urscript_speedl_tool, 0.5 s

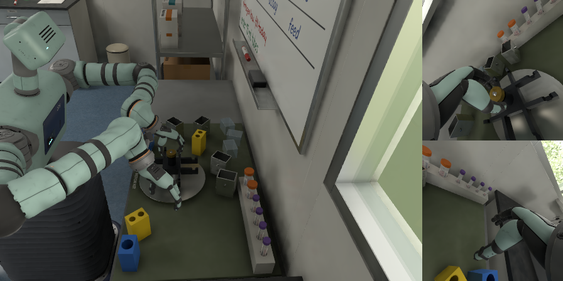R -99 600 522, 0 100 0, 85 0 -52, 73, tips 12 -4 105, 17 82 106, 4 82 105. L -113 650 772, 0 100 0, -95 0 -33, 43, tips 13 -12 104, 18 -67 105, 4 -67 105. Base. Camera 801, 2 61 79, 100 -4 0

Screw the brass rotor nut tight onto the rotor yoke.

speedl(in_tool([0.000, 0.000, 0.000, 0.00, 0.00, 0.00]), a=5) # right
rq_move(22) # right
set_thumb([0.000, 0.000, 0.000]) # right
set_index([0.000, 0.000, 0.000]) # right
set_middle([0.000, 0.000, 0.000]) # right
speedl(in_tool([0.000, 0.000, 0.000, 0.00, 0.00, 0.00]), a=5) # left
rq_move(170) # left
set_thumb([0.000, -0.011, 0.000]) # left
set_index([0.000, 0.016, 0.000]) # left
set_middle([0.000, 0.016, 0.000]) # left
set_base([0.000, 0.000, 0.000])
